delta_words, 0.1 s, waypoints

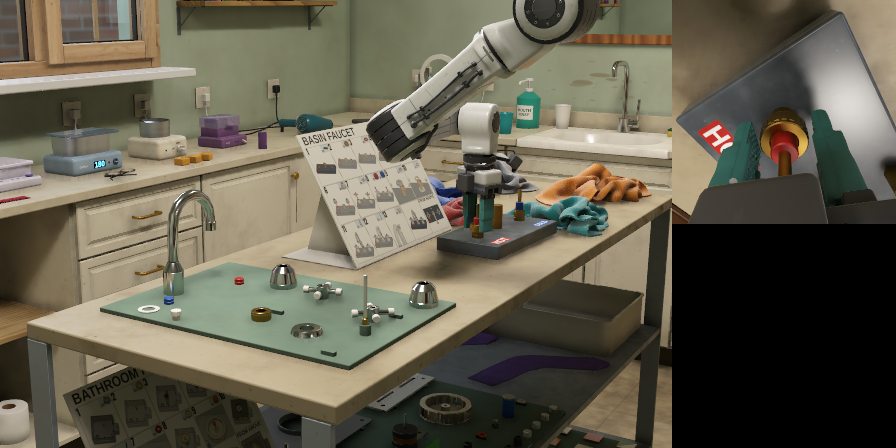R 305 466 2009, 1 100 0, -53 0 85, 41. Base. Camera 529, 0 23 97, 100 0 0

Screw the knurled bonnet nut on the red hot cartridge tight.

R right 0 tipaway 0 close 17 B500500500
